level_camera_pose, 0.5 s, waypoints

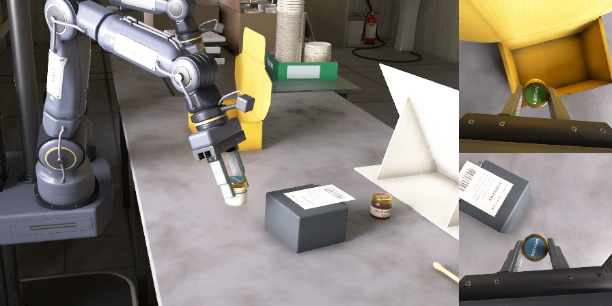R 20 430 985, 35 91 -21, -50 0 -86, 40. L -65 390 1623, 28 96 -3, -9 0 -100, 40. Base. Camera 532, 1 35 94, 100 -2 0
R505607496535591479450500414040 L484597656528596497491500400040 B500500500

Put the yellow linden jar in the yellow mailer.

R507604536539592492480500402030 L500620659529596500502500400030
